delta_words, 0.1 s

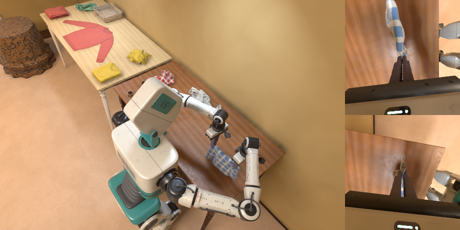R 399 1164 604, -5 100 6, -79 0 -62, 7. L 287 1165 746, 2 100 -2, -82 0 -58, 4. Base. Camera 2118, 3 77 64, 100 -3 0

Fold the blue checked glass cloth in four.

R right 0 open 1 L close 4 B500500500
